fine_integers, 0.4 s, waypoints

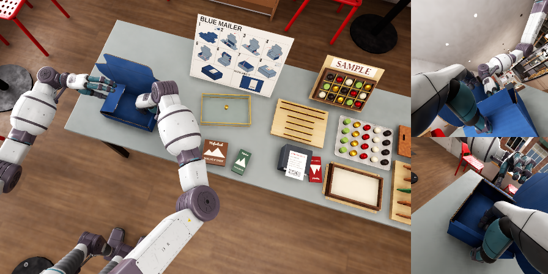R 747 -66 828, -1 -12 -99, 4 99 -12, 61, tips 22 18 153, 29 98 154, 6 99 154. L 750 128 918, 13 -83 -54, -8 53 -84, 103, tips 21 5 153, 29 -118 155, 6 -119 155. Base. Camera 377 -411 1936, 29 6 -96, 29 -96 2
74673,-6604,82761,-578,-31259,1946,6082,2151,1752,15285,2885,9848,15432,638,9900,15431,75001,12821,91755,-2135,26814,-14659,10277,2140,487,15347,2944,-11770,15477,605,-11890,15470,0,0,0

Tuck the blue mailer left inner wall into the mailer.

74685,-6738,81770,-576,-31203,2251,6391,2134,1724,15285,2933,10432,15533,537,9988,15523,75092,12922,91023,-2154,26805,-14714,8816,2137,583,15349,2941,-10048,15472,609,-10149,15471,-8,3,2
